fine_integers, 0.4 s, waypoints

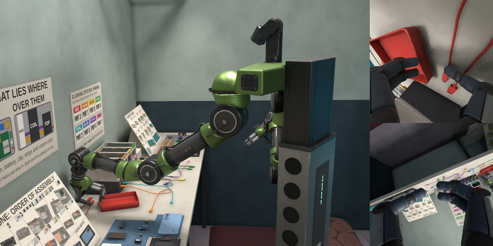R 418 -453 127, 57 46 -68, -40 88 26, 19, tips 0 -19 130, 12 17 131, -12 18 130. L 680 388 19, -25 -43 -87, 74 50 -46, 45, tips 0 32 130, 12 -30 131, -12 -30 131. Base. Camera -642 1300 735, 64 -74 -23, -76 -65 -3
41827,-45256,12684,-3728,23472,5180,1936,0,-1876,12976,1151,1749,13071,-1152,1793,13049,68003,38755,1930,-13417,-26879,7913,4473,0,3182,13011,1152,-2993,13106,-1152,-3010,13111,0,0,0

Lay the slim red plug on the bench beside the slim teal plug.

41842,-45233,12686,-3728,23467,5177,1922,0,-1895,12985,1151,1764,13072,-1152,1786,12974,67149,41046,1858,-13398,-26864,7927,4563,0,3295,13050,1151,-2989,13007,-1151,-3021,13107,7,7,-2
